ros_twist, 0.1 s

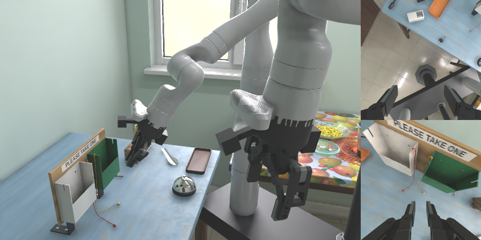R 395 -492 201, 37 -37 -86, -52 -84 14, 22. L 454 13 374, 4 -11 -99, -44 -89 8, 85. Camera 836 261 686, -59 -71 -39, -76 64 -1

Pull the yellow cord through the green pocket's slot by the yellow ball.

right_twist: {linear: {x: 0.013, y: 0.002, z: -0.037}, angular: {x: -0.03, y: -0.18, z: -0.33}}
right_gripper: {position: 0.022}
left_twist: {linear: {x: 0.000, y: 0.000, z: 0.000}, angular: {x: 0.00, y: 0.00, z: 0.00}}
left_gripper: {position: 0.085}
